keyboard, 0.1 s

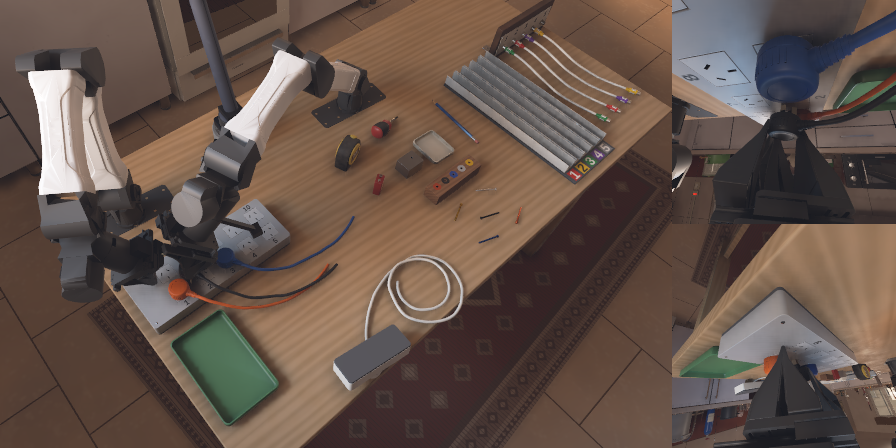R -293 914 437, 56 82 11, -19 0 98, 0. L -222 894 461, -59 72 -36, 38 -15 -91, 36. Camera 1761, 5 84 54, 100 -6 0

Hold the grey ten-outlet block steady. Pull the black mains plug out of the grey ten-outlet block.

L> r1 x10
